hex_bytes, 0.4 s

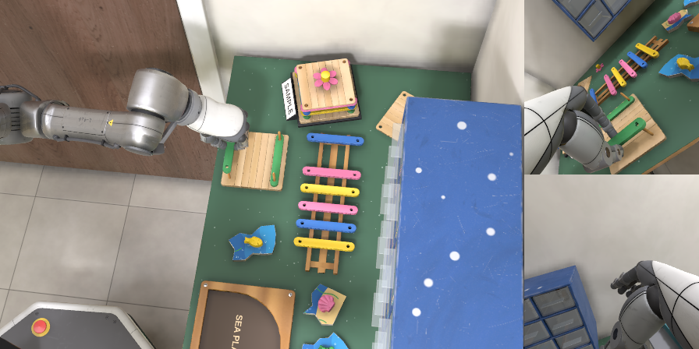R -61 951 99, 58 63 53, 76 -17 -63, 104, tips 9 -10 133, 25 112 135, 7 113 135, -11 113 131. L -154 1283 662, 1 99 15, -99 -1 11, 4, tips 16 -35 134, 17 -63 135, 7 -49 68, -11 -47 60. Base. Camera 1348, -7 90 42, 100 7 0

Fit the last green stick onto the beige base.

8008008008008008000008008008008008008008008008008008008008088038617DD8067F6FFF800800800800800800800800800800800800800800800
